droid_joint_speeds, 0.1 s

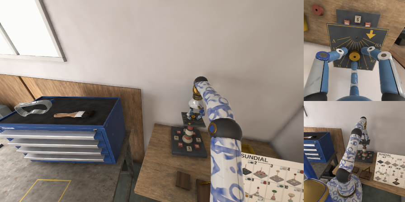R joints 5 47 21 43 -18 91 -63, 654 20 283, 1 -4 -100, 31 95 -3, 40, tips 0 -28 147, 24 14 147, -24 14 146. Torso joints 576. Base. Camera 27 172 772, 82 19 -53, 23 -97 0

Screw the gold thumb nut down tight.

[0.22, -0.09, 0.36, 0.23, -0.17, -0.14, -2.01, 0.72, 0.000, 0.000, 0.000, 0.000, 0.000, 0.000, 0.000, 0.000, 0.000, 0.000, 0.000, 0.000, 0.00]
